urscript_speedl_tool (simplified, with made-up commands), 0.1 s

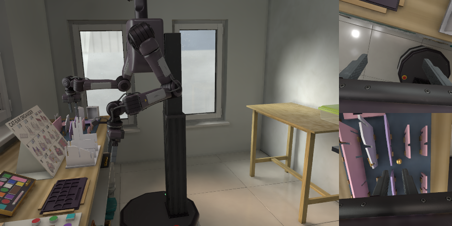R -665 346 1655, -3 98 20, 98 -1 18, 26. L -271 419 1032, -16 99 -6, -34 0 94, 110. Base. Camera 1251, -1 22 97, 100 3 0

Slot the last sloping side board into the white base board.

right: speedl(in_tool([0.080, -0.171, 0.068, 0.00, 0.00, 0.00]), a=5)
right: rq_move(196)
left: speedl(in_tool([0.000, 0.000, 0.000, 0.00, 0.00, 0.00]), a=5)
left: rq_move(0)
set_base([0.000, 0.000, 0.00])
